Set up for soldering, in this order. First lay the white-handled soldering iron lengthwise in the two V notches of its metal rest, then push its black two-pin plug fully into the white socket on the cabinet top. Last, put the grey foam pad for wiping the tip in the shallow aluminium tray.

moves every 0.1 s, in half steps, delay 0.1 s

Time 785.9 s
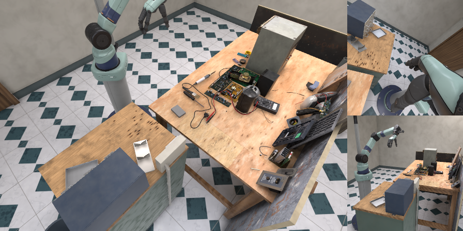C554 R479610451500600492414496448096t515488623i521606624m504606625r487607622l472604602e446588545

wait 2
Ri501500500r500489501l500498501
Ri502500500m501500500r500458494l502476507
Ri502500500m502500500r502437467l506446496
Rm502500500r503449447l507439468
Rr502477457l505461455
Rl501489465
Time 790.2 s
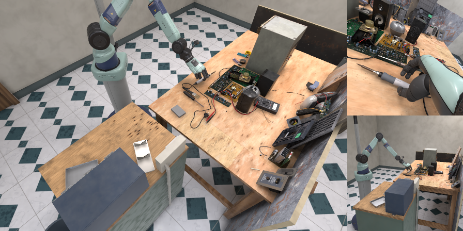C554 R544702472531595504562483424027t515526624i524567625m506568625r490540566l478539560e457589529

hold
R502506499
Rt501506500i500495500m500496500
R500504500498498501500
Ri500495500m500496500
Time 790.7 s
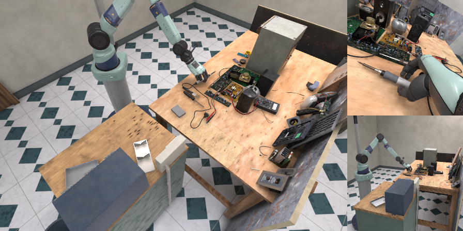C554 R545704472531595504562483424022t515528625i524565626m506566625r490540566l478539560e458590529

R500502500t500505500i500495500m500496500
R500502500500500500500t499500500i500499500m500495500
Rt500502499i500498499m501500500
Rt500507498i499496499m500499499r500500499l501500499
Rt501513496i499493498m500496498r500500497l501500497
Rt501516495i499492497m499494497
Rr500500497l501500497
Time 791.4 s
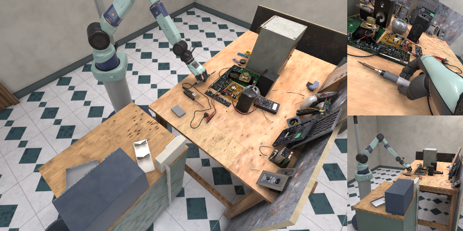C554 R545704472531595504563483424016t515532624i524562626m506563625r490540564l479539558e458591529

Rt501514496i499492498m500494498r500500497l501500497
Rm500494498r500500497
Rr500500497l500500498
Rr500500497l500500498
hold
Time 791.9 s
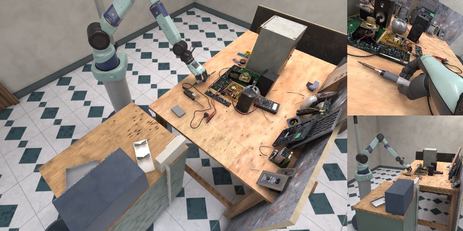C554 R545704472531595504563483424015t515532624i524562626m506562625r490540560l479539554e458591529

R500498500r500501498l500501498
R500476500
R497450499
R496416493494500495500r499501499l500501499
R493392485491500492500
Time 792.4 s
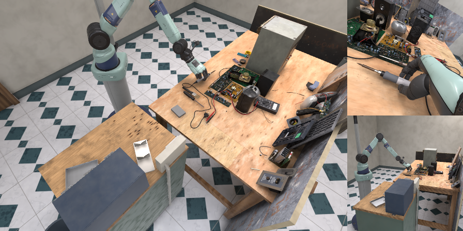C554 R545698472531595503562482424015t515532624i524562626m506562625r490541558l479541552e455587529

R491372480485498486500
R490358470482498483500i498492497r500501499l500501499
R492354461479498481500
R495354451479500481500
R498360440481502481500
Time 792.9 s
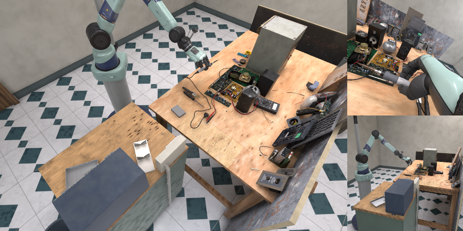C554 R544671465541591493561467428015t515532624i524562625m506562625r490542556l478542551e442578533

R500364429484504482500
R505370417484506484500
R508376407487506485500
R511380398487508485500
R512384391488508487500
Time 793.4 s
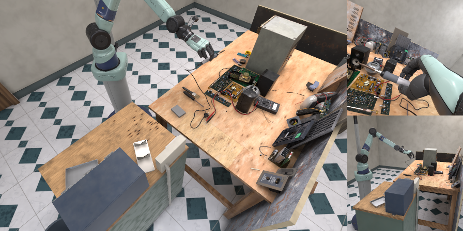C554 R545646449550585483554454430015t515532624i523562625m506562625r490542556l478542551e436572528

R513386389488510487500
R513386389489510487500
R515386388489510487500t503514496r500501499
R514392393489508487500
R509420422
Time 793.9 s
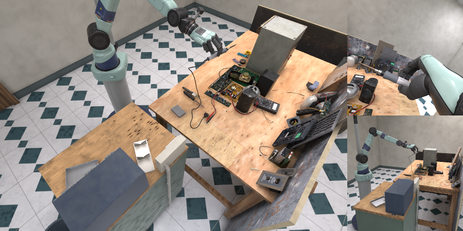C554 R548624427556579473545444430015t516532624i523562625m506562625r490543556l478542551e437570518

hold
R501480483497502497500
hold
hold
hold
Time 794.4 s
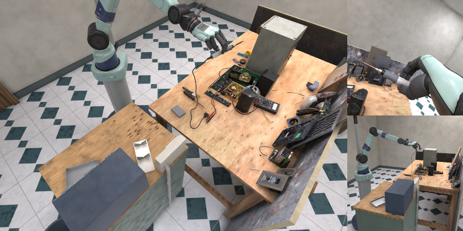C554 R549618421557577471543442431015t516531624i523562625m506562625r490543556l478542551e437570515

hold
hold
R524504478491496497500
R548508453484492495500
R569514432476490491500
R574514424474488490500t501515496e568544424
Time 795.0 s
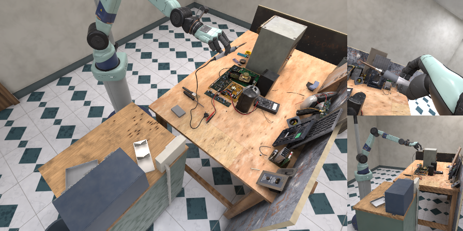C554 R555619416560573467543436436015t516531624i523562625m506562625r490543555l478542551e442572510

R578514421471488488500e576556430
R578514421471488488500e581568437
R576514421472488490500e585580444
R569512421474488490500e585590452
R561506420475490489500e583596457
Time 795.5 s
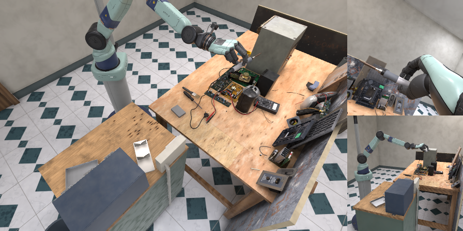C554 R570621401567562459543423453015t516532625i523562625m506562625r490543555l478542551e458585498

R552502420478492490500e577600459
R540496422481496492500e568598462
R529490421483498493500e557592461
R513482422487502492500
R496472422491506492500
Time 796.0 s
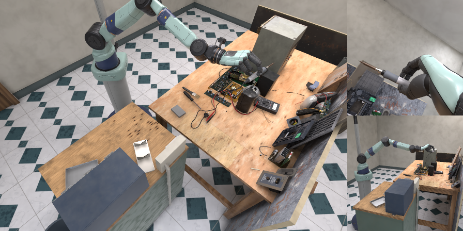C554 R578619385572553454539415464015t516532625i523562625m506562625r490543555l478542551e470603490

R477462421498510492500t500515495i499493498
R462454420502514493500
R451450419505516494500
R448448422505516496500
R458462442503512497500
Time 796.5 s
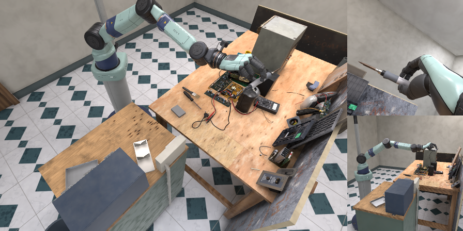C554 R572611369570550449533414461015t515532624i523562626m506562625r490543555l478542551e469604481

hold
hold
R496496495
R499498498
hold
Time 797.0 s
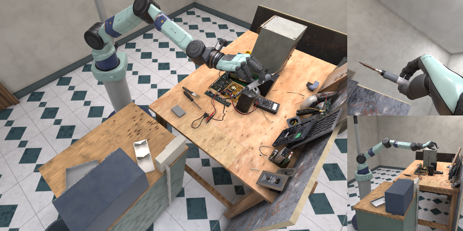C554 R569608365569550447531414459015t515532624i523562626m506562625r490543555l478542551e467603479

hold
hold
hold
hold
hold
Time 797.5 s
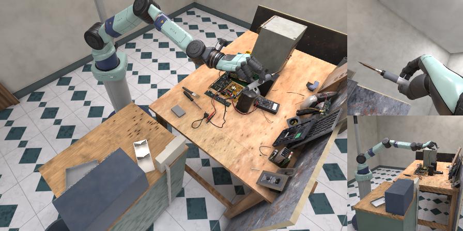C554 R569608365569550447531414459015t515532624i523562626m506562625r490543555l478542551e467603479

hold
hold
hold
hold
hold
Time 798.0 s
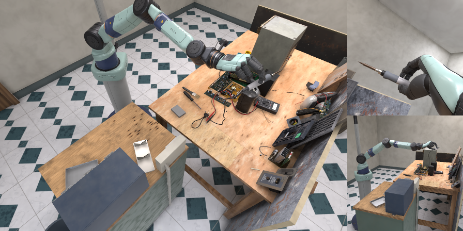C554 R569608365569550447531414459015t515532624i523562626m506562625r490543555l478542551e467603479

hold
hold
R468472531513506502500
R434446563525512507500
R406420593537516509500
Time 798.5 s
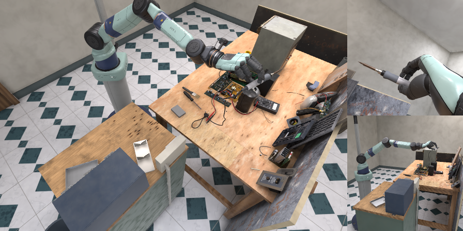C554 R565605368567553448530416454015t515532624i523562626m506562625r490543555l478542551e464596482

R396418602540518513500
R392420602540520513500
R388422597539522511500
R381430582538524509500e380414565
R373440563537528505500e403438571
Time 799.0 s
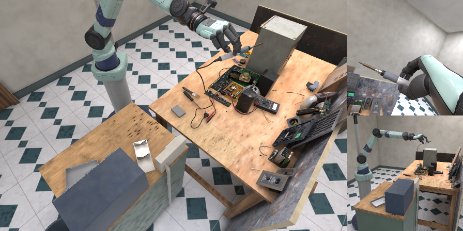C554 R543590386556569455527433431015t515532624i523562626m506562625r490543555l478542551e438570496

R365454543534532502500e423456573
R357464525531536499500
R348474504528542497500
R343484487525548494500
R340496471525552492500e460486534
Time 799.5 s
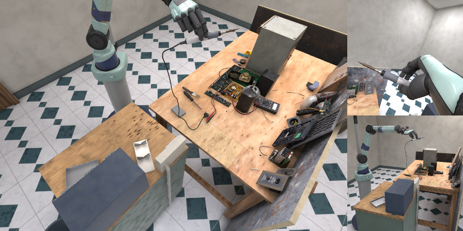C554 R515583391547578458507449414015t515532624i523562626m506562625r490543555l478542551e424563508

R339508461522554491500e470490524
R342520454522556491500e484496516
R347532448520558490500e503502510
R354546444522560489500
R361560439522562489500
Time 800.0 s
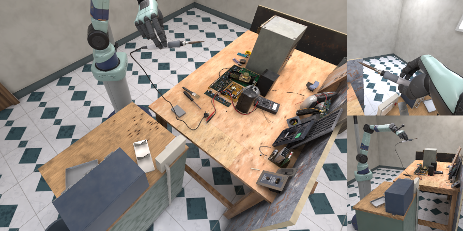C554 R485588382536582455472463411015t515532624i524562626m506562625r490543555l478542551e421562512

R371576436521562487500
R383590435521562487500
R398606436519560488500e578536456
R412618440519556488500
R430630447519552488500
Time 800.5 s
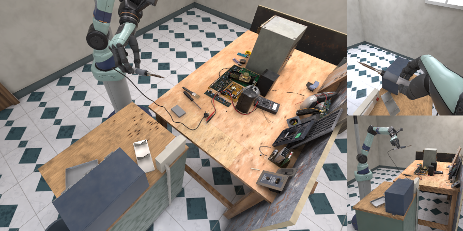C554 R462606369525585454436479426015t515532624i524562626m506562625r490543555l478542551e434567506

R447640452519548488500
R466652458520544490500
R478660463520542491500e576566423
R490664468520538491500t502514496m499493497e571568421
R497666470520536491500e564572417
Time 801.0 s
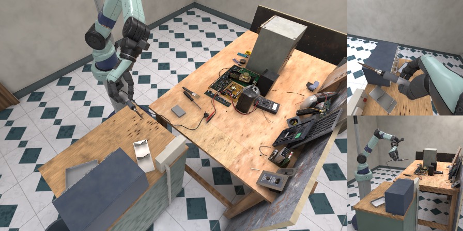C554 R455635361518590459415493447015t515532624i524562626m506562625r490543555l478542551e450579492

R504666472521532493500e559578414
R508664472524530497500e552582412
R514660472525526498500e545586410
R518652471523522501500e538588408
R521640466520516502500
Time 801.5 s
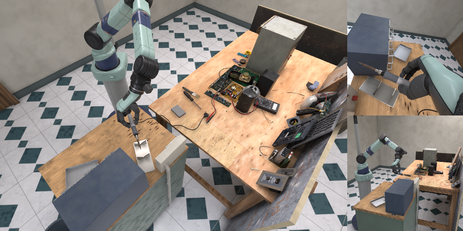C554 R457667356513595470406502465015t515532624i523562626m505562625r490543555l478542551e461595475

R519624462515510501500
R518606457
R517590455
R512560465502502499500
R508534479
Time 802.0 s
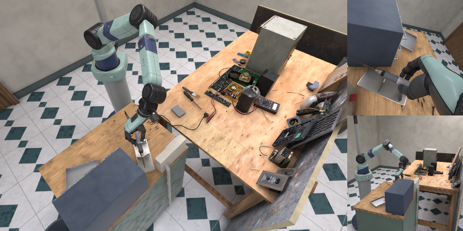C554 R460688348511597476405503469015t515532624i523562626m505562625r490543555l478542551e465610462

hold
hold
hold
hold
hold
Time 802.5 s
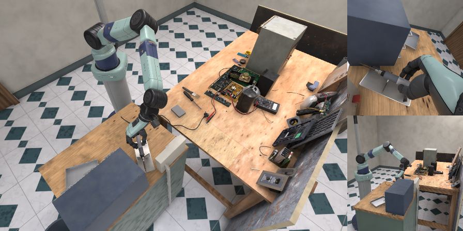C554 R460689347511597476405503470015t515532624i523562626m505562625r490543555l478542551e465612461

hold
hold
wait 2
R501516496
R501532491
R503544491500498500500e501522483
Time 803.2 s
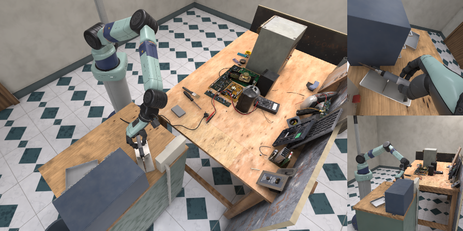C554 R461691347511597476405503470015t515532624i523562626m505562625r490543555l478542551e465613460

R502544493
R501540496
R501534497t501511497i500494498m500495498
R502524499t500504499i500498499m500498499
R500514500t500499500i500501500m500501500
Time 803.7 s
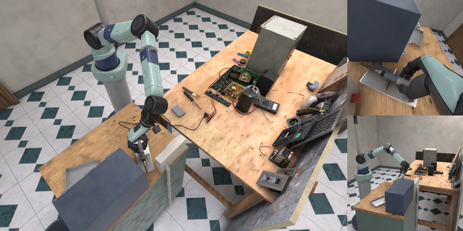C554 R461699346511597476405503469016t515531625i524562625m506562625r490543555l478542551e465617458

Rt500497500i499504500m500503500
Rt500495500i500506500m500505500
Rt500491500i500509500m500509500r500498504l500498504
Ri500506500m500506500r500499503l500499503
Rt500496500m501503500r500498507l501498506
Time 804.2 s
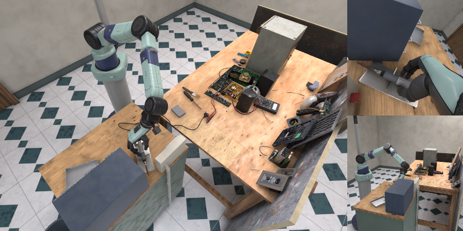C554 R461699346511597476405503469031t515524625i524570625m506570625r490542558l478541553e466617458

Rr500499504l500500503
Rt500501500l500500503
Rr500500502l500500502
Rr500500502
Rr500500502
Rr500500502l500500501
Rr500500502
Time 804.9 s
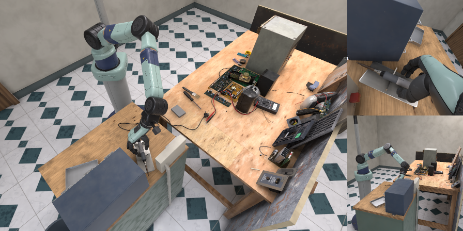C554 R461699346511597476405503469034t515522625i523571625m507571625r490540565l478540559e466617458

hold
Rl501499501
R500496500
R497478505
R497454511t500499500i500501500m500502500
R499432515
R505420517t500495500i500504500m500505500
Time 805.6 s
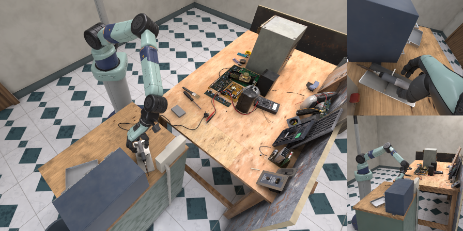C554 R461694347511597476405503469036t515522625i523572625m507572625r490540566l479539560e465614460

R514408517t500496500i500504500e487452525
R524400517t500495500i500505500m500504500e486452523
R530394516t500495500i500505500m500504500e486454521
R532398515e487462519
R525424511
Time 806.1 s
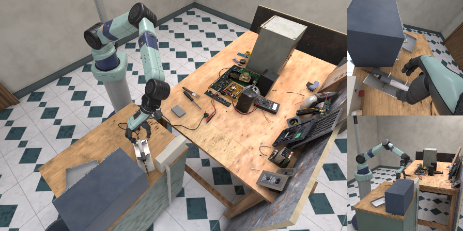C554 R465675350511596476405503469049t515515625i523579625m507579625r490540566l479539560e463605465

hold
hold
R503494501
hold
hold
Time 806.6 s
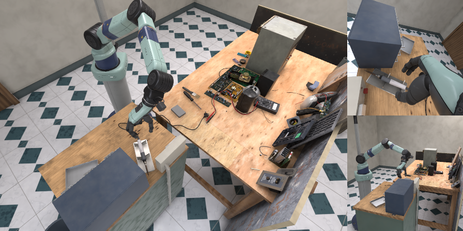C554 R467669351511597476405503469050t514514625i524579625m507579625r490540566l479539560e462603466

hold
Rt500497500i499504501m499495498
Rt500489501i497513502m498482489
Rt501481500i495519500m499470471
Rt501478498i494518498m500471458
Ri495513497m502485465
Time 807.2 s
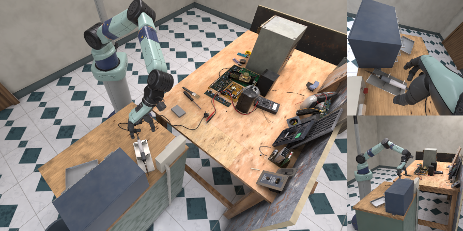C554 R467669351511597476405503469063t515496625i519599626m505549596r490540566l479539560e462603466

Rt500492498m501495480
Rt500497499m500499492
hold
hold
hold
R528500523497476503500t500508501i499495501
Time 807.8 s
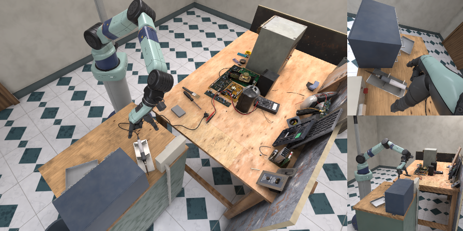C554 R467669351511597476405503469071t515488623i516605624m506544575r490540566l479539560e462603466

R556498545492450509500t500511501i499489501
R582496566489430512500t500510501i500489501
R590496572487420512500t500508501i500493500e501446609
R593496575487418512500t500507500e490446602
R595498575488418514500t500511500i500491500e482446590
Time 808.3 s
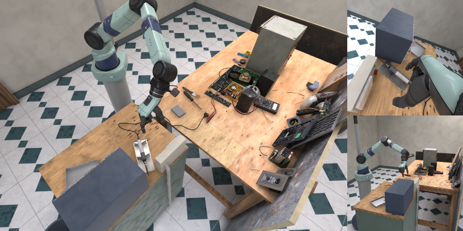C554 R478669360514596476422496438052t515501624i515592626m506544575r490540566l479539560e464598479

R597500574488418516500t500503500i500498500m500500499
R598504572491418518500t500507500i500493500m500500497r500500498l500500498
R600510571493418519500i500494499m501500500r499500500l501500500
R602514568494418521500t500510500i500491499m500500501r500500501l500500501
R605518567497420524500t500504500i500496500r500500501l500500501
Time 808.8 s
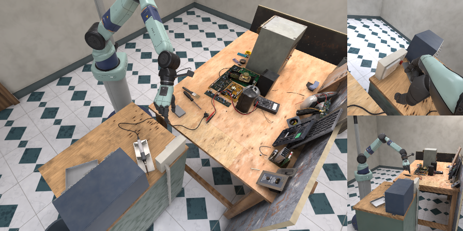C554 R499670376516596479473484405035t515513624i515581625m506543574r490540566l479539559e459587494

R607522565498420526500t500508500i500495500e485484499
R610528562501422529500t500502500i500495500e493494492
R612532561501422531500t500508500i500495500e503506484
R613538558503424535500t500503500i500495500e512516477
R615540558501424537500t500504500i500496500e517524474
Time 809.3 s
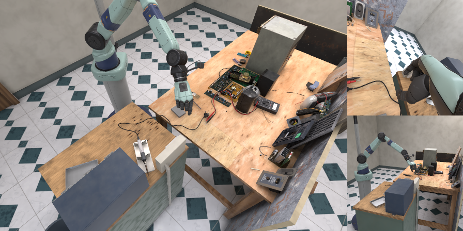C554 R520675389506599485528484405023t515521624i515574625m506544574r490540566l479539560e458587493

R614542556501426537500t500504500i500495500e524534471
R612544557503428537500i500496500e529542472
R597550549504436532500t500504500i500495500e534548476
R579558542504448526500t500504500i500495500e537554484
R551568528503464516500t500502500i500498500e539556496
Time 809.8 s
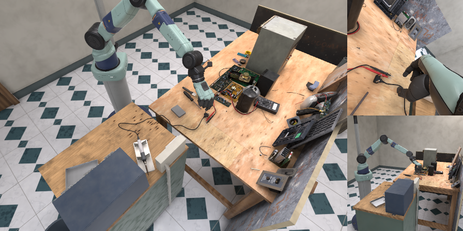C554 R538683398490598485567496426016t516525624i516568625m506544574r490540566l479539560e463593489

R528572516501480508500t500507498i500493498m500500498r500500498l500500499e537554505
R513556506t500503499i500497499m500500499r500500499l501500500e528538508
R505534503t500507498i500493498m500500498r500500498l500500499e514522506
Rt500510498i501490498m500500497r500500497l501500497e505508503
Rt500510497i501490497
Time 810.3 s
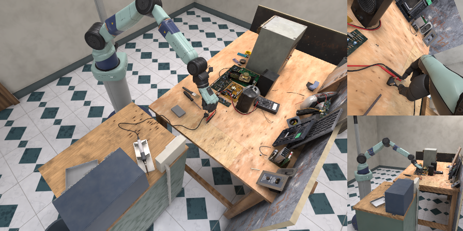C554 R543694401486598484575500434002t516535622i516559623m506543572r490540564l479539558e469602489

Rt499496501i499504501m500500502r500500502l500500501
Rt499490503i498510503m500500502r500500502l500500502
Rm500500502r500500502
Rm500500502r500500501l500500501
R500502500
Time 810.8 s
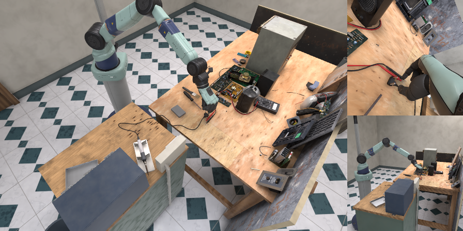C554 R543694401486598484575500434010t515529624i515564625m506543573r490540565l479539559e469602489

R497518497i500501500m500500501e507512502
R496536493e515524501
R493546492e518530503
R493544492e517530501
R494538494e513526500
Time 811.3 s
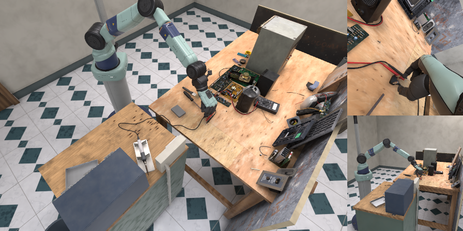C554 R542700400486598484575500434011t515528625i515565625m506543574r490540566l479539559e472606489

R496534495t501494500i500506500e513522500
R497522497e508516499
Rt500495500
R499506498i500504501
Ri500504501
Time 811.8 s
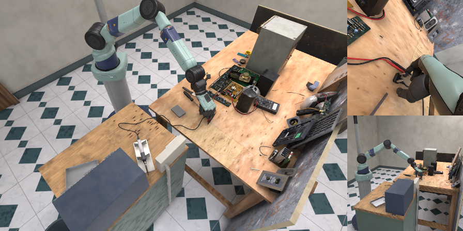C554 R542704399486598484575500434018t515523625i516568625m506543574r490540566l479539559e473609489

Ri499503500
hold
R503500503i499502500
R506500506i500501500e506508511
R509502510i500499500e509512516
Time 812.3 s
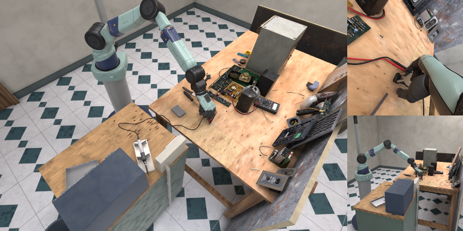C554 R542704399486598484575500434021t515522625i515572626m506543574r490540566l479539559e473609490

R511502513i500499500e510516520
R513504515e511516522
R511504513e510516520
R509506510
Rt501500500
